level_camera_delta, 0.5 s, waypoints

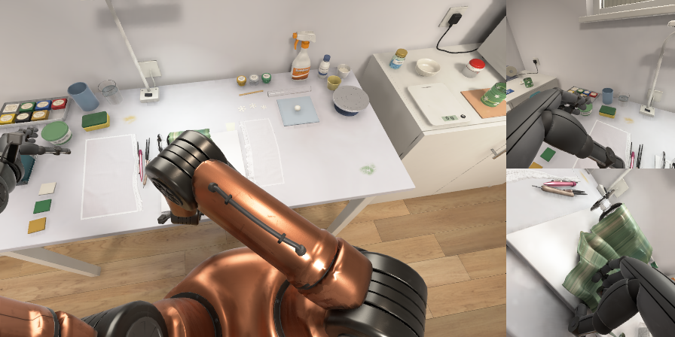R -203 800 350, 0 100 6, -17 -6 98, 24, tips 13 14 90, 13 65 91, 5 36 62, -8 34 56. L -457 453 338, 30 68 67, 87 8 -48, 81, tips 13 10 103, 18 -89 104, 3 -89 105, -11 -90 102. Camera 1559, 0 86 51, 100 0 0

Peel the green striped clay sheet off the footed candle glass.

R502502502500500500501t501500500i500501500m500500500r500500500 L500500500
